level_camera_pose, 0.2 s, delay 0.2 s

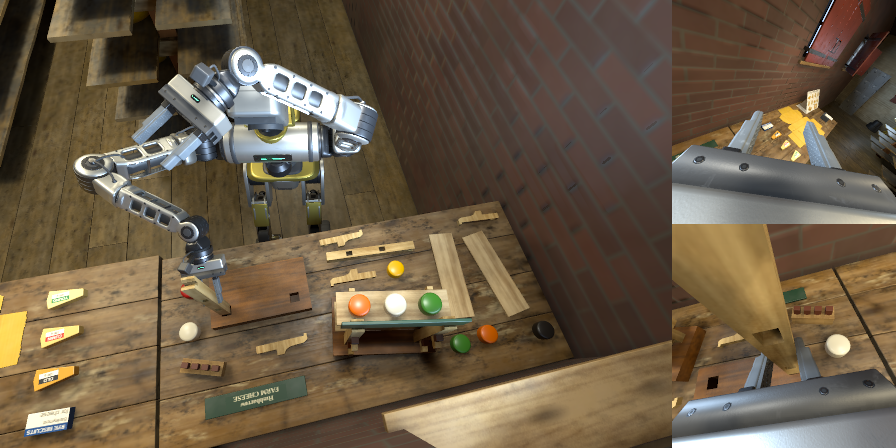R -310 930 208, 16 65 -74, -98 0 -21, 30. L -287 453 352, -65 22 -72, -76 -19 63, 57. Base. Camera 1119, 4 90 43, 100 -4 0
R422733302516565426402500479030 L428613338435522428424481563057 B500500500

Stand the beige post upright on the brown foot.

R422733302516565425402500479020
